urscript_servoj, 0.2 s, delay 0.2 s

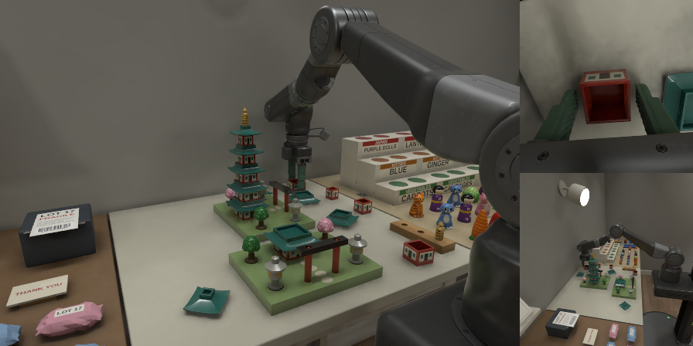R joints 7 75 34 0 71 91, 777 -155 27, 0 1 -100, -99 15 0, 58. Torso joints 474. Base. Camera -72 392 333, 86 -43 -26, -45 -89 -2
servoj([0.1255, 1.3077, 0.5863, 0.0063, 1.2424, 1.5916])
rq_move(120)
set_torso([0.474])
set_base([0.000, 0.000, 0.0000])

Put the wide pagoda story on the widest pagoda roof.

servoj([0.1233, 1.3088, 0.5862, -0.0022, 1.2395, 1.5965])
rq_move(136)
set_base([0.000, 0.000, -0.0001])
